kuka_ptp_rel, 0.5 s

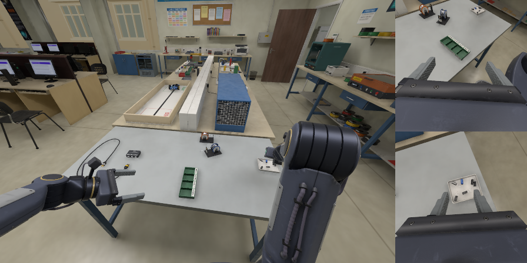R joints -13 23 -61 104 50 11 130, 478 -538 139, 55 -39 -74, -58 -82 0, 53. L joints 2 5 -8 118 48 55 70, 411 128 226, 28 -80 -53, -94 -35 3, 110. Torso joints 503. Base. Camera 57 -21 683, 79 -19 -58, -24 -97 0

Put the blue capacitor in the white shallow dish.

R: PTP_REL {A1 -8.15, A2 -1.46, A3 -7.94, A4 2.38, A5 -2.92, A6 0.84, A7 3.21}
R: GRIP(92.6)
